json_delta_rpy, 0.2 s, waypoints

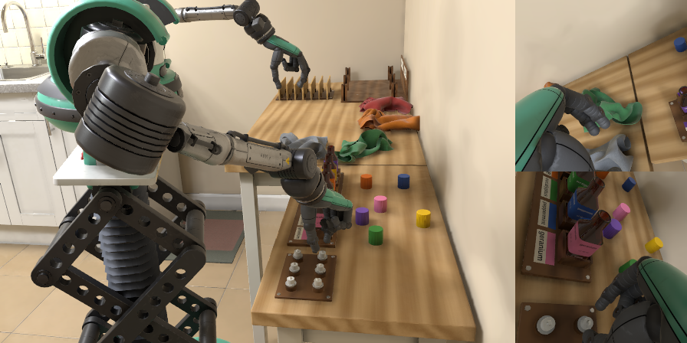R 373 -208 50, -1 1 -100, 71 70 0, 13, tips 15 27 125, 15 66 125, 6 43 74, -10 40 66, -21 39 59. L 406 330 251, -1 -1 -100, -100 0 1, 43, tips 15 -18 125, 24 -76 126, 7 -76 125, -10 -40 66, -21 -39 60. Camera 199 -1050 524, 7 93 -35, 99 -10 -7

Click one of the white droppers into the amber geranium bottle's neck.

{"right": {"position": {"x": 0.4, "y": -0.1, "z": -17.4}, "thumb": {"thumb_x": 0.0, "thumb_y": 0.1, "thumb_z": 0.0}, "index": {"index_x": 0.6, "index_y": 0.0, "index_z": -0.1}, "middle": {"middle_x": -0.1, "middle_y": 0.0, "middle_z": 0.1}, "ring": {"ring_x": 0.6, "ring_y": 0.1, "ring_z": -0.5}, "little": {"little_x": 0.3, "little_y": 0.0, "little_z": 0.0}}, "left": {"position": {"x": 0.3, "y": 0.1, "z": -0.2}, "thumb": {"thumb_x": -0.1, "thumb_y": -0.2, "thumb_z": 0.0}, "index": {"index_x": 0.0, "index_y": -0.6, "index_z": 0.0}, "middle": {"middle_x": 0.0, "middle_y": -0.6, "middle_z": 0.0}, "little": {"little_x": -0.2, "little_y": -0.4, "little_z": -0.4}}}
